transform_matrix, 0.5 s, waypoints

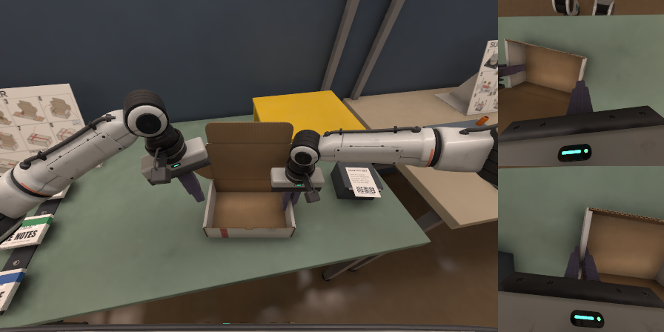R 444 -123 29, 0 0 -100, 0 100 0, 9. L 416 132 137, 0 -14 -99, -35 93 -13, 0. Base. Head 0 50. Camera 147 0 578, 64 0 -76, 0 -100 0
right matrix: -1.000 0.000 0.002 0.444 0.000 1.000 0.003 -0.123 -0.002 0.003 -1.000 0.029; gripper: 0.009
left matrix: -0.936 -0.351 0.000 0.416 -0.348 0.928 -0.136 0.132 0.048 -0.128 -0.991 0.137; gripper: 0.000
base: 0.000 0.000 0.000
head: -0.001 0.870

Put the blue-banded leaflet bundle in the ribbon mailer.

right matrix: -1.000 0.000 -0.002 0.444 0.000 1.000 0.001 -0.123 0.002 0.001 -1.000 0.061; gripper: 0.034
left matrix: -0.779 -0.627 0.002 0.396 -0.627 0.779 -0.008 0.271 0.003 -0.007 -1.000 0.126; gripper: 0.065
head: -0.003 0.869
